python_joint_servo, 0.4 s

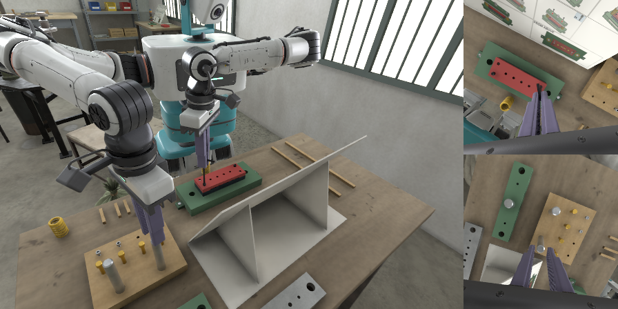R joints 121 38 -124 79 -64 83 102, 537 -277 148, 0 0 -100, -94 -34 0, 25. L joints 109 -5 -93 85 109 -87 -46, 364 -106 147, 0 0 -100, 70 -71 0, 4. Torso joints 309. Base. Camera 854 -282 539, -72 39 -58, 45 89 4
right.servo_j([2.114, 0.666, -2.159, 1.377, -1.112, 1.440, 1.777])
right.gripper.move(0.025)
left.servo_j([1.909, -0.091, -1.624, 1.483, 1.911, -1.520, -0.806])
left.gripper.move(0.004)
torso.move(0.309)
base.move(0.000, 0.000, 0.000)

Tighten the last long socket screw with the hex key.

right.servo_j([2.113, 0.666, -2.159, 1.376, -1.112, 1.440, 1.776])
left.servo_j([1.831, -0.082, -1.551, 1.498, 1.825, -1.584, -1.694])
left.gripper.move(0.000)
